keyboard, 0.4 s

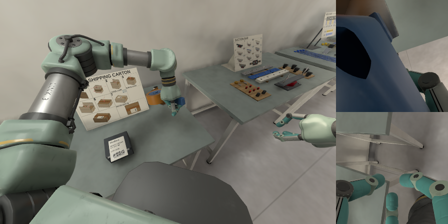R 429 352 247, -1 82 58, 1 58 -82, 24, tips 0 -20 147, 18 10 146, -17 10 146. L 27 395 369, 15 95 -29, 81 5 59, 27, tips 0 -2 136, -35 22 84, 17 11 89. Base. Head 14 45. Camera 591, 0 71 70, 100 0 0

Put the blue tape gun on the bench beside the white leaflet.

R> a2 r7 w4 x1 L> d6 f29 w33 x16 middle -1 0 0
